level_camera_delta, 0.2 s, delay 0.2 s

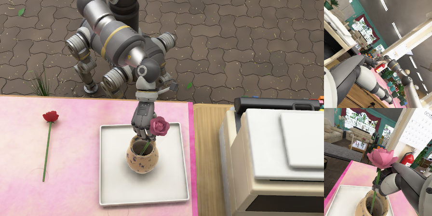R 36 1022 521, 26 92 -31, -37 -20 -91, 0, tips 13 32 104, 18 44 105, 4 44 105, -11 39 103, -24 41 92. L 227 960 1149, -93 -17 -33, -34 3 94, 81, tips 13 10 103, 18 -89 104, 3 -89 105, -11 -90 102, -24 -88 86. Camera 1554, 5 85 52, 100 -6 0

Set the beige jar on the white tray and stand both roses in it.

R500540500501500504500t499508497i499498499m500494497r500501500l500501500 L500500500
